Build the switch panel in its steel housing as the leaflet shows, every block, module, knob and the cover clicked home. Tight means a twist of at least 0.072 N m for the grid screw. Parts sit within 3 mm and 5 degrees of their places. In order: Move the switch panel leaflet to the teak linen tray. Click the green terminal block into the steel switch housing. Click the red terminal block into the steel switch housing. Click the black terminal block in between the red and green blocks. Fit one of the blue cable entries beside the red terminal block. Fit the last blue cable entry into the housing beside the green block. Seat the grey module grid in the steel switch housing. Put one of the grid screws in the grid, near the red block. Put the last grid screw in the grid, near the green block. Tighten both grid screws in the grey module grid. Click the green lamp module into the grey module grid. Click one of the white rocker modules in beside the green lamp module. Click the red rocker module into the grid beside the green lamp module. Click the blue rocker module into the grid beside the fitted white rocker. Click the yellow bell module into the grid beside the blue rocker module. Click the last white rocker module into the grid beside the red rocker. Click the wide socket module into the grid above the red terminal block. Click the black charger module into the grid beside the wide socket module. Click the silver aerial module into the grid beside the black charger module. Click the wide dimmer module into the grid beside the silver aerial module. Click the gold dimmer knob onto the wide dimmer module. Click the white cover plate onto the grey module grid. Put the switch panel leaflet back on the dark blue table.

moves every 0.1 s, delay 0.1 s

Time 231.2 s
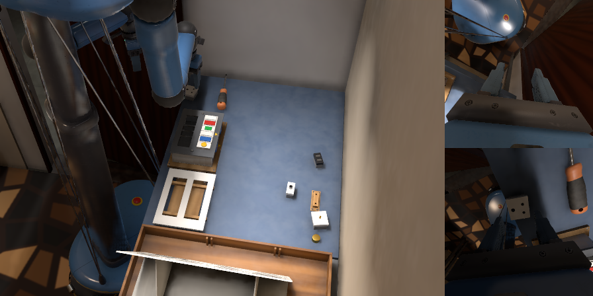C549 R466831621500600500594500465056e456767542 L417818634500600500474500597053e355757584

hold
R501512503
R503522506500501500500
R502522505
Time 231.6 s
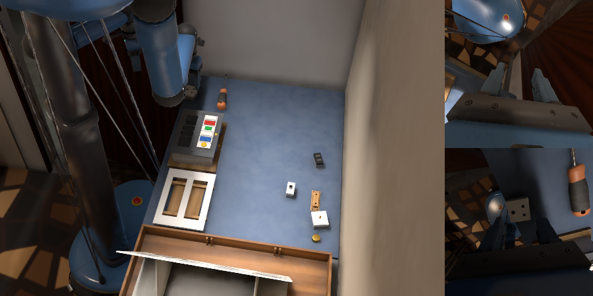C549 R466834622500600500594500465056e456767543 L417818634500600500474500597053e355757584

R501518502
R500513500
R500508499
hold
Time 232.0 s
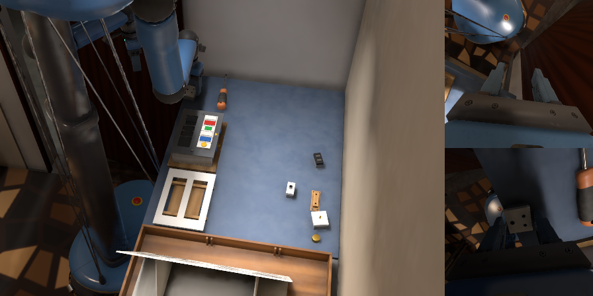C549 R466841623500600500594500465056e457767545 L417818634500600500474500597053e355757584

hold
R500501500500500500479
hold
hold
